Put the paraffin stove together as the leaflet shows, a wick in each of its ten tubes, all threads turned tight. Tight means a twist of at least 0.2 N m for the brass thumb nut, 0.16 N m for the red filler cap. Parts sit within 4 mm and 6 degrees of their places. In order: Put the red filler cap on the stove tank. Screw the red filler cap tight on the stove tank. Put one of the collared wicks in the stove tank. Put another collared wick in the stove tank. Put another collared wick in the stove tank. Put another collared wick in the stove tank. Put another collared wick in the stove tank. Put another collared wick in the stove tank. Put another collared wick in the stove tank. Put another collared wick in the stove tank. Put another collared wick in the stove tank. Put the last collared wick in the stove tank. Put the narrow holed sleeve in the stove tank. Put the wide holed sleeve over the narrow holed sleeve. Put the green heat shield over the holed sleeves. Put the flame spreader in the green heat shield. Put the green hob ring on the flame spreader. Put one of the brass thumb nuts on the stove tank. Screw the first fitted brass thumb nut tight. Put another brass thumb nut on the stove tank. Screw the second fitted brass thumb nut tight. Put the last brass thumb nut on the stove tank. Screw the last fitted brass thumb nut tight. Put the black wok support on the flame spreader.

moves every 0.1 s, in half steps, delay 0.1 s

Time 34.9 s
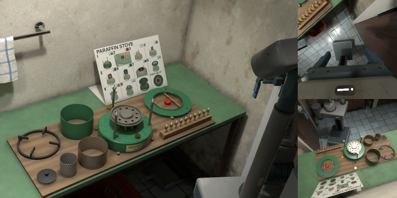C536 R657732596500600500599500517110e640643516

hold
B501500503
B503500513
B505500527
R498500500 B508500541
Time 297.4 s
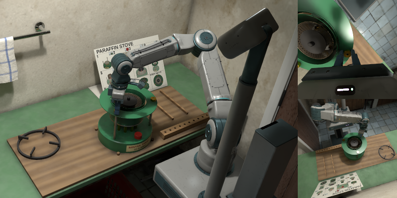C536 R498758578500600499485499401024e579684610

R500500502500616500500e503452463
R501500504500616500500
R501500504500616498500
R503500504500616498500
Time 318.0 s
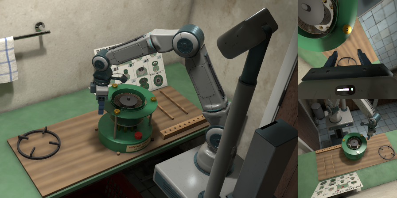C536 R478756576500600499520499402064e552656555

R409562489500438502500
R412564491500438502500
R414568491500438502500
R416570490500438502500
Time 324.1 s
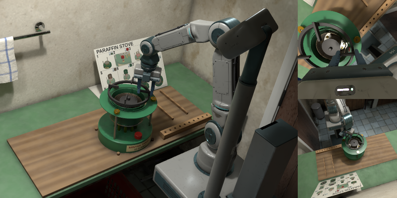C536 R526748601501600500599499486046e585644554

R500504500499500504500
hold
hold
hold
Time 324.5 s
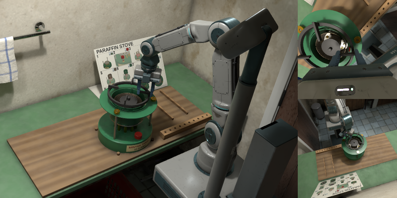C536 R526749601500600499599500486046e585644555

hold
R500498500
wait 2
R502508502
R507518503
R506524501
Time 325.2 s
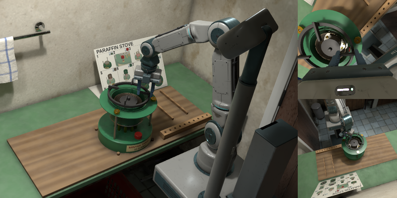C536 R526750601500600499599500486046e585644555

R502524500
R498522498
R498516500
R500508500
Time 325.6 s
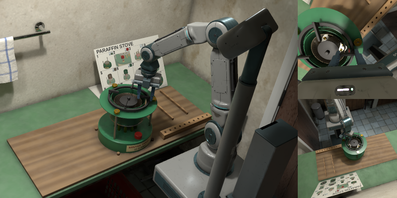C536 R526756602500600499599500486046e583645558

hold
hold
hold
R500500500500500500512
hold
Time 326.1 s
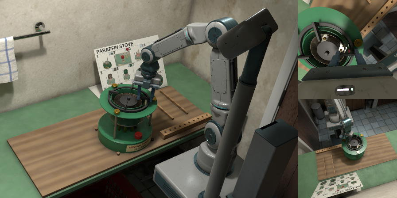C536 R527756602500600499599500486046e583646558

hold
hold
R500496500
R500472500
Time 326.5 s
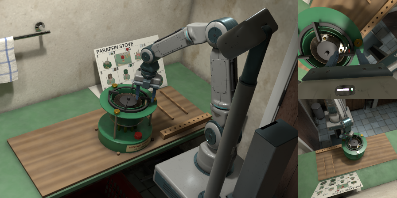C536 R527756602500600499599500486058e583646558

R506446501
R533426501
R561420501500500500522
R583428502
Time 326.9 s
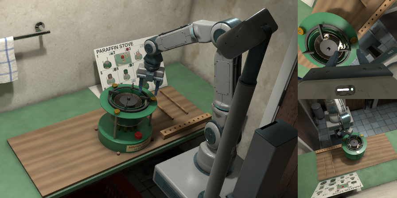C536 R531745602499600499599501486058e587643553

R595442500
R603458501
R603474501
R583502502
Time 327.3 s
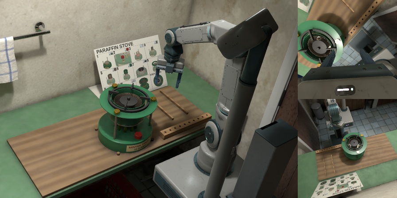C536 R551733602499600500599501486080e596641537

R557522500
R526522500
hold
hold
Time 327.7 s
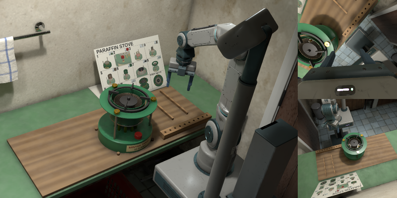C536 R561736602499600499599501486080e599640532

R500500502
hold
R500500500
hold
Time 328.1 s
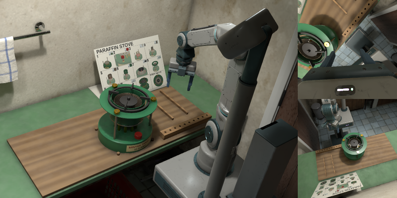C536 R561736602499600499599501486080e598640532

hold
hold
hold
hold
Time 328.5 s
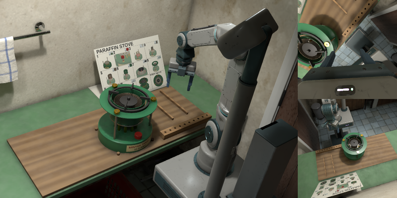C536 R561736602499600499599501486080e598640532

hold
hold
hold
hold
